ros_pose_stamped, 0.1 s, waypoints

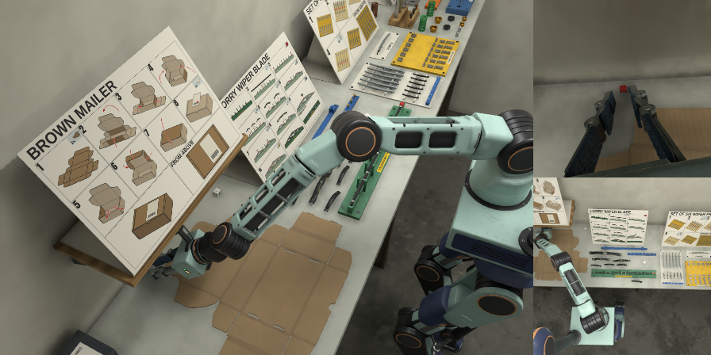R 740 472 887, 77 19 -61, 24 -97 0, 26. Base. Camera 122 910 1926, 35 -58 -73, -89 -45 -7
pose: {position: {x: 0.7396, y: 0.4721, z: 0.8874}, orientation: {x: -0.891, y: -0.109, z: -0.437, w: 0.055}}
gripper: {position: 0.0259}
base: {forward: 0.0000, left: 0.0000, turn_left: 0.000}

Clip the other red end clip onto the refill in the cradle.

pose: {position: {x: 0.7401, y: 0.4714, z: 0.8878}, orientation: {x: -0.893, y: -0.115, z: -0.432, w: 0.054}}
base: {forward: 0.0004, left: -0.0004, turn_left: 0.001}
